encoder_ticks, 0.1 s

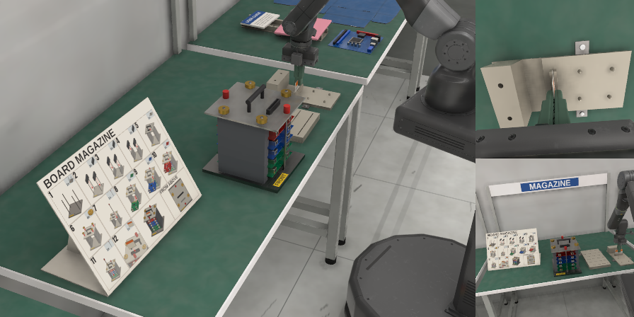R joints -13 56 88 1 36 -94, 565 48 854, 0 1 -100, -96 -28 0, 0. Torso joints 537. Base. Camera -606 1737 1906, 54 -63 -55, -76 -65 0
1904,2686,3046,2055,2457,974,0,537,0,0,2048

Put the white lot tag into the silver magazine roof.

1900,2655,3053,2055,2480,978,0,537,0,0,2048
